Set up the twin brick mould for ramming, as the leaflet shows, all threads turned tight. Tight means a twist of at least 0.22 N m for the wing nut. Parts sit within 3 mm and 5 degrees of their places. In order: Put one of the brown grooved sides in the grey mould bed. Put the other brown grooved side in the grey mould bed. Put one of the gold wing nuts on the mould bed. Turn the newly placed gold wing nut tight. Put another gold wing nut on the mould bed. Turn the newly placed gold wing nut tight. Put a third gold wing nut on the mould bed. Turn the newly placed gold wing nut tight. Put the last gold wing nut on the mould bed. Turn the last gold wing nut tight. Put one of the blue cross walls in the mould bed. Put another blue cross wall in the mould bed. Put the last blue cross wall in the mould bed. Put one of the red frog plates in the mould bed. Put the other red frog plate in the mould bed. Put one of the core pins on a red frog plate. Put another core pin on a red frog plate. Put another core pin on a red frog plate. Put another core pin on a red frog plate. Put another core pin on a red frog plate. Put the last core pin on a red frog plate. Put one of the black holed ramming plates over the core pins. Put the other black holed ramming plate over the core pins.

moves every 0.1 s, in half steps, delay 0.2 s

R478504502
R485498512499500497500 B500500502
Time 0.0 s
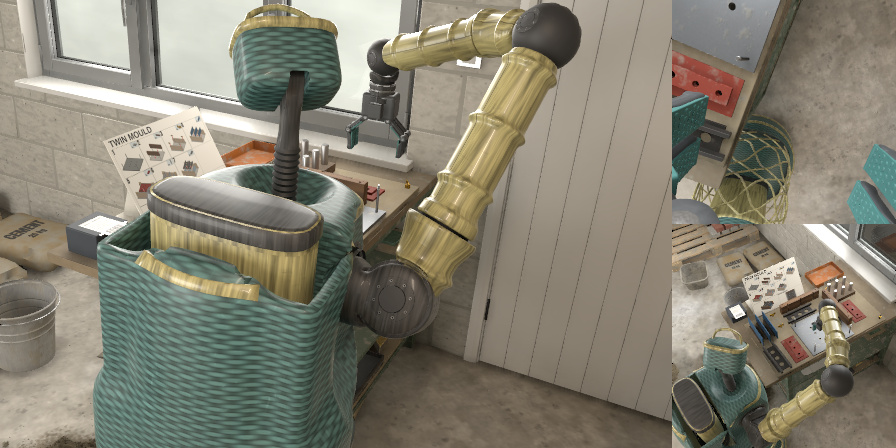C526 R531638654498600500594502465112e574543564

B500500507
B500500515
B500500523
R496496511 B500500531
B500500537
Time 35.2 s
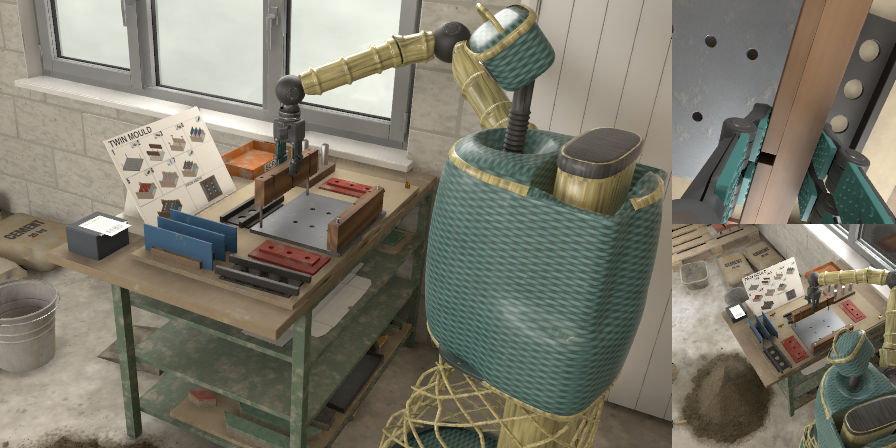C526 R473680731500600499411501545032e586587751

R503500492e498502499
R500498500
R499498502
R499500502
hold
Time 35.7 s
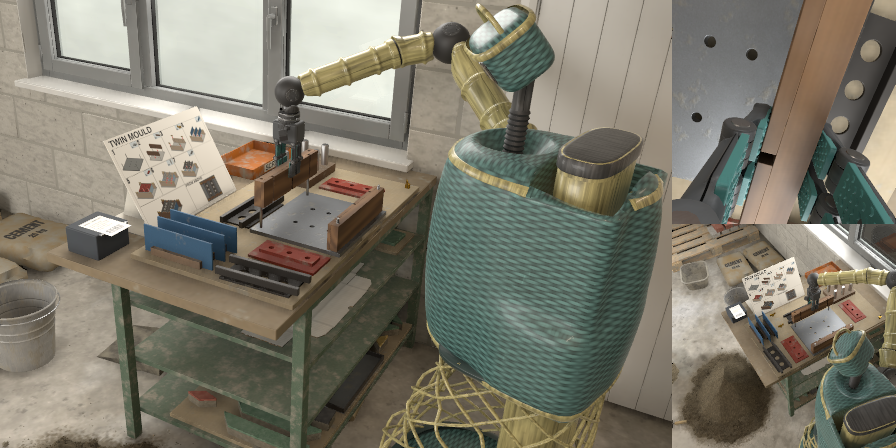C526 R473681730501600500411501545032e585588751

hold
hold
hold
R501526498
R498556499
R498572499e481532510
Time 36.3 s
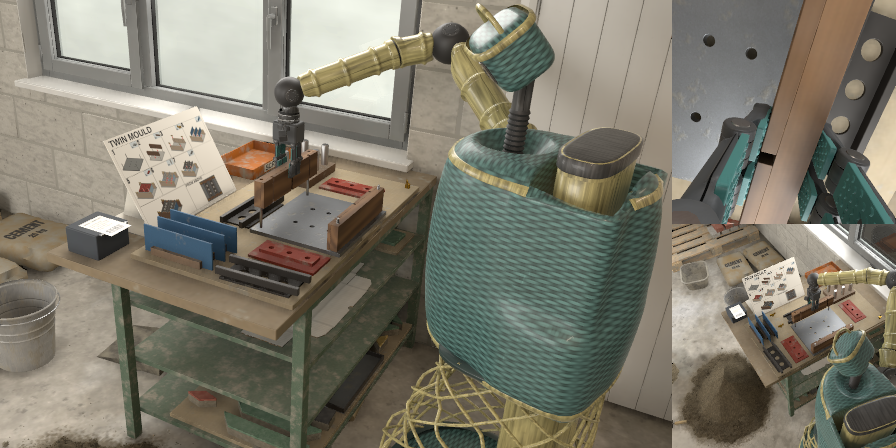C526 R473683730500600500411500545032e585588751

R500566500
R500548500
R500526500
R501510498
hold
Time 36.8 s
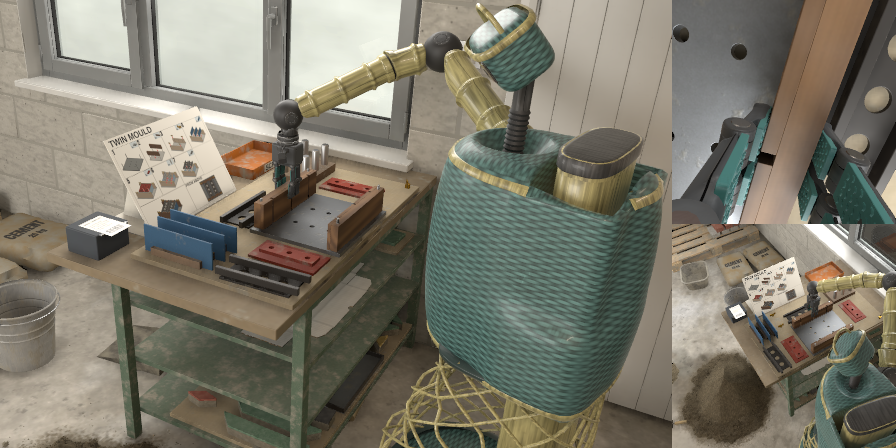C526 R473699730501600500411501545032e581595753

hold
Re496490492
Re486464474
Re479444458
R498498499e476438449
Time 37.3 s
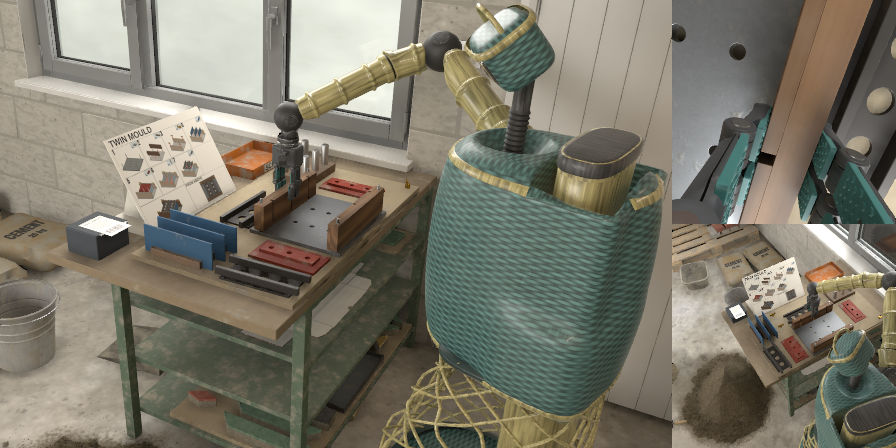C526 R473699730500600499411501545032e579591751

Re473440445
Re472444443
Re470446438
Re469448435
Re467452434
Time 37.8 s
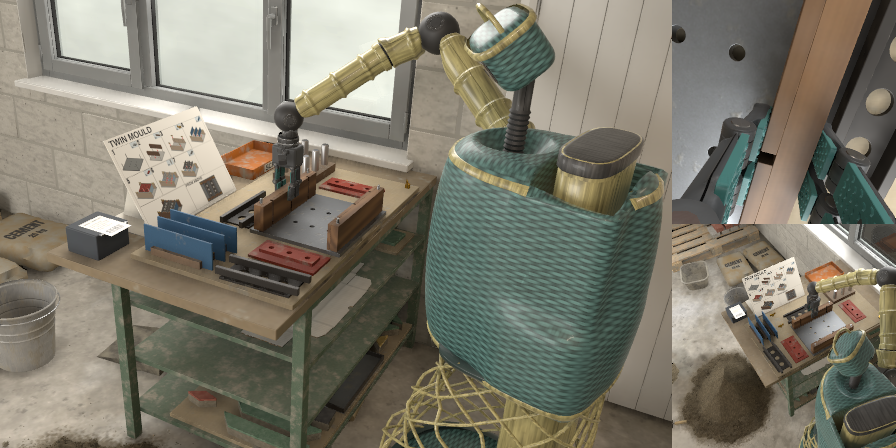C526 R473699730500600498411501545032e573577737

Re468458437
hold
Re486486475
hold
hold
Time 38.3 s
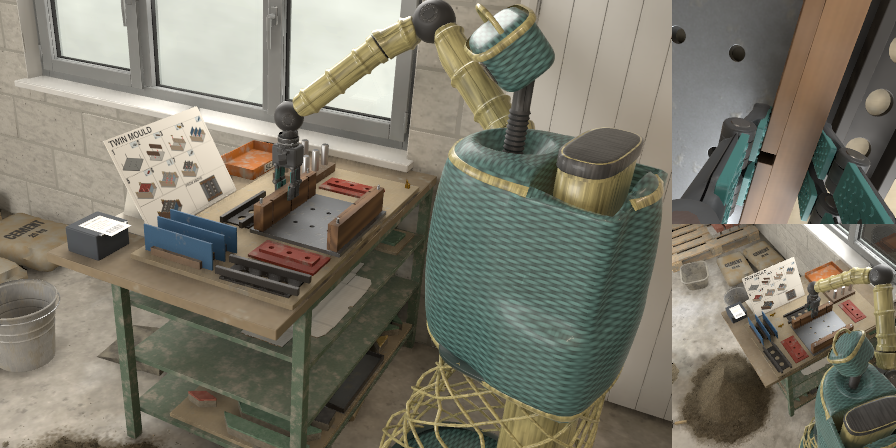C526 R473699730500600498411501545032e568569727

hold
R500500500504500500524
hold
hold
R500500500
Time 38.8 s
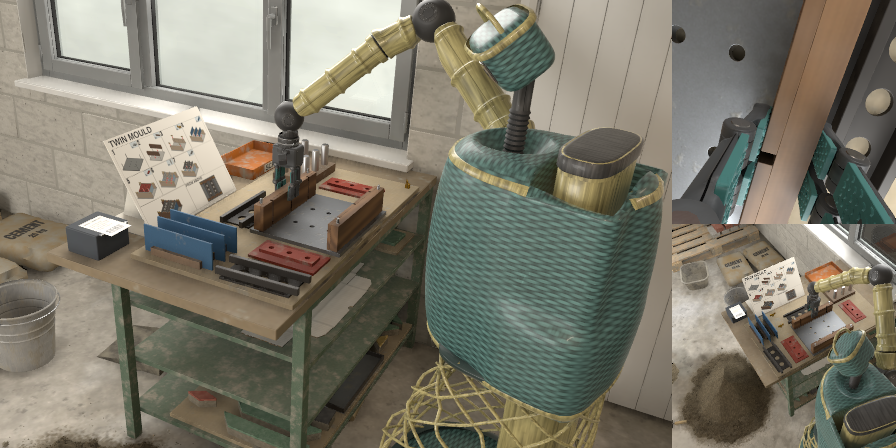C526 R473699730500600499411500545046e568568726

hold
hold
R504484501
R509452505498498499500
R524428515497496501500
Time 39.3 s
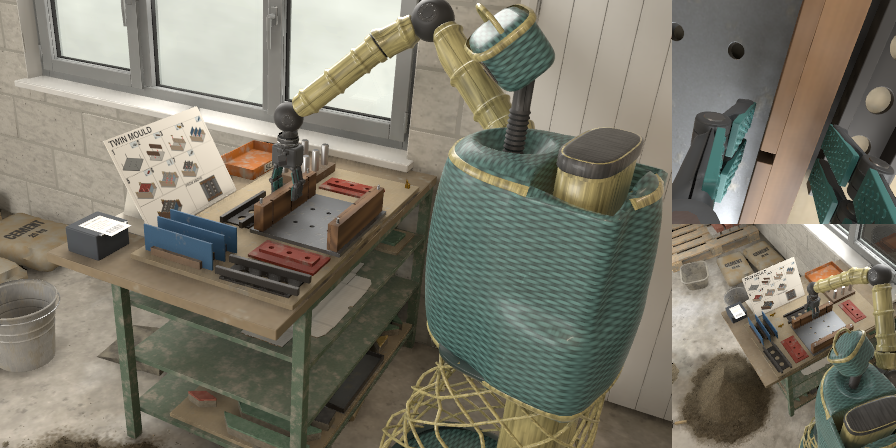C526 R473698730500600500411500545056e568567725

R550428531497492501500
R571446545498490499500
R581470558500488500500
R588488562501486498500
R592496562501484498500e591504542
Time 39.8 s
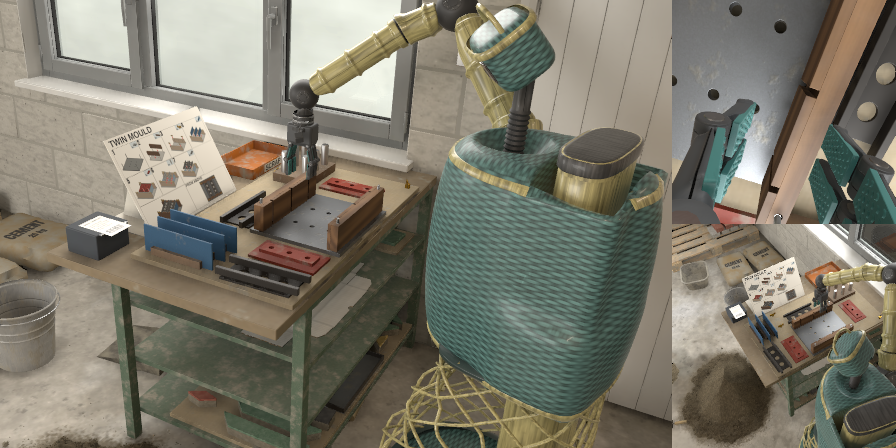C526 R487683740499600498407500538056e588561731

R592500562501486498500
R592500562500486500500
R590500561500486500500
R590498561501486498500
R592500564501486498500
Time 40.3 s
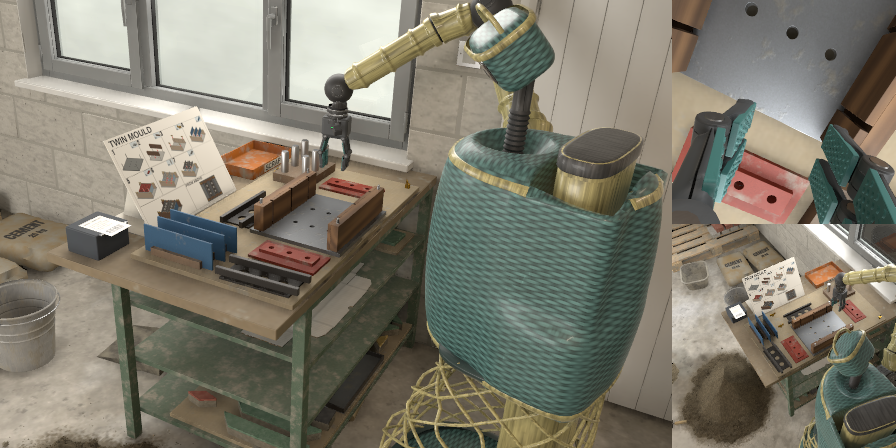C526 R513683756499600498403500525056e614562740

R592500564501486498500e593520526
R592500562503486499500e594524522
R590498561503486499500e592524517
R590498561501486498500e591526513
R592498564501486498500e588528509
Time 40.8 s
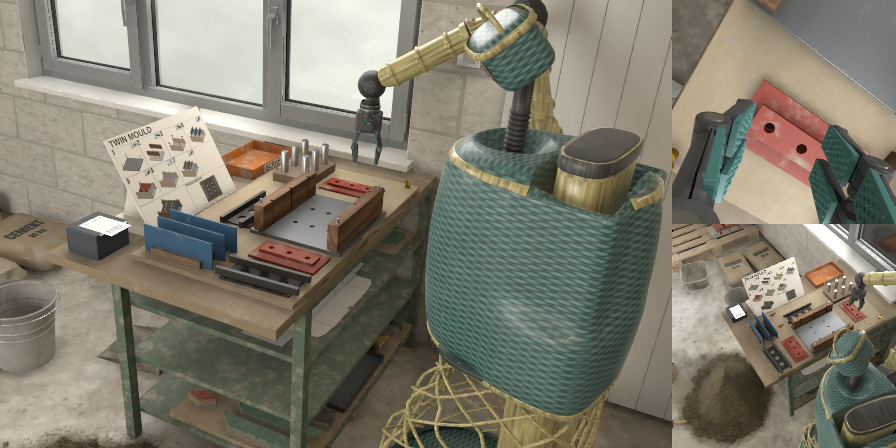C526 R538683773499600499401499511056e640568746

R592500564501486498500e586532509
R590504561503486499500e583534505
R587516560503486499500e574538506
R579536553501488496500e560542511
R561558542501490496500
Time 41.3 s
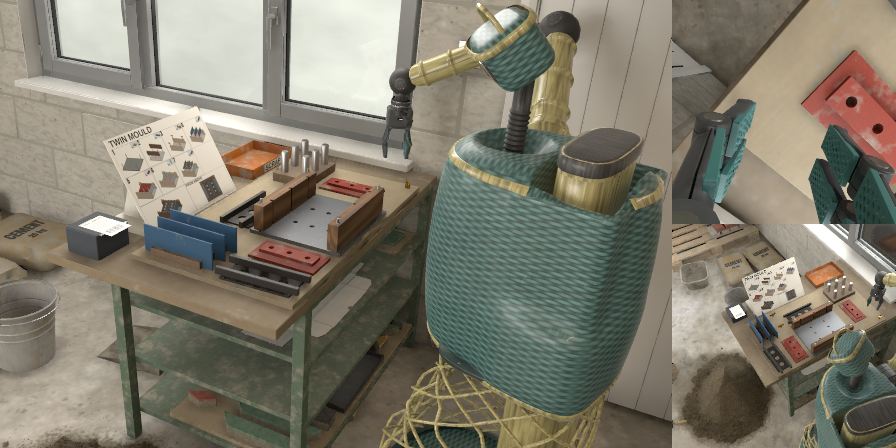C526 R562685789499600499400499497056e664578748

R539572527
R519562513503498499500
R505532504
R501506498
R501496498500500500500
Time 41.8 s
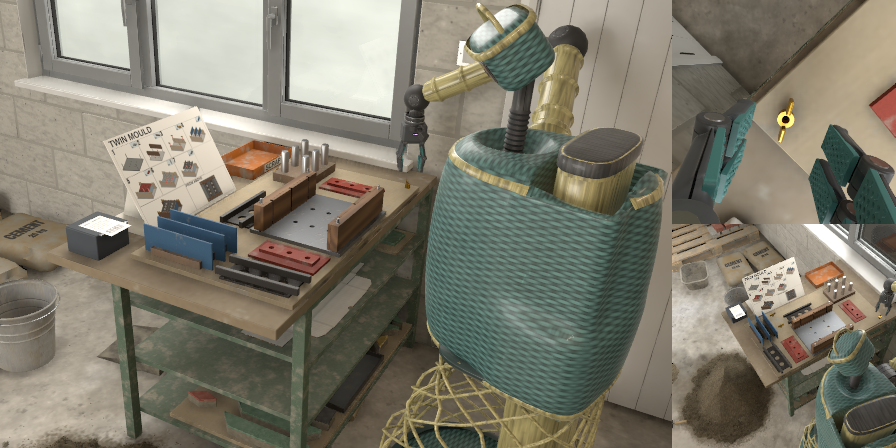C526 R572700795500600499400500492056e668585752

hold
hold
hold
hold
R496498499
hold
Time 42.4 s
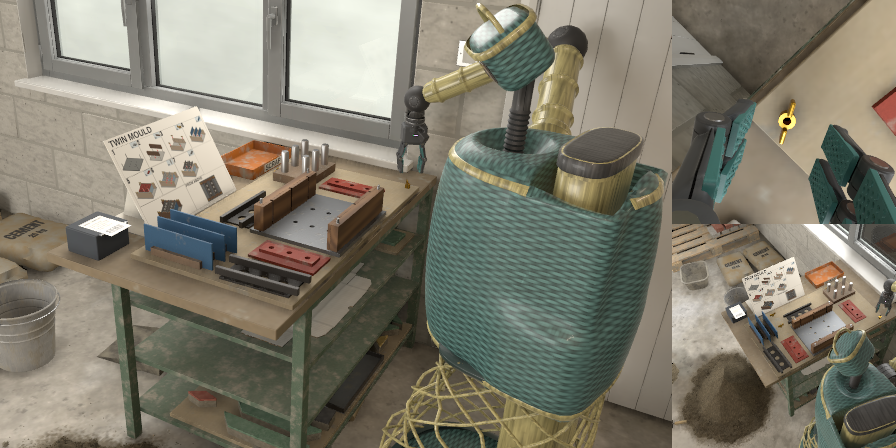C526 R572700795500600499400500492056e669585752

hold
hold
R497526497500498500470
R497554497500496500500e487522517
R497558497e487526519
